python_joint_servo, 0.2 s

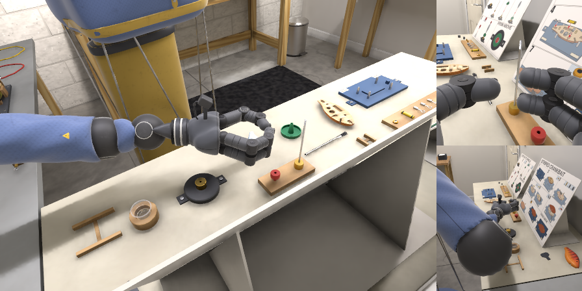R joints 51 52 -106 124 30 -8 135, 592 24 119, 54 83 -12, 84 -54 0, 18, tips 0 -21 159, 15 19 160, -15 19 160. Torso joints 826. Base. Camera 913 -293 484, -65 37 -66, 57 82 -10
arm.servo_j([0.882, 0.915, -1.858, 2.162, 0.522, -0.142, 2.352])
arm.gripper.move(0.018)
arm.move_thumb(0.000, -0.021, 0.159)
arm.move_index(0.015, 0.019, 0.160)
arm.move_middle(-0.015, 0.019, 0.160)
torso.move(0.826)
base.move(0.000, 0.000, 0.000)

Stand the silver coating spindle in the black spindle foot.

arm.servo_j([0.757, 0.863, -1.830, 2.114, 0.721, -0.111, 2.246])
arm.move_thumb(0.000, -0.021, 0.158)
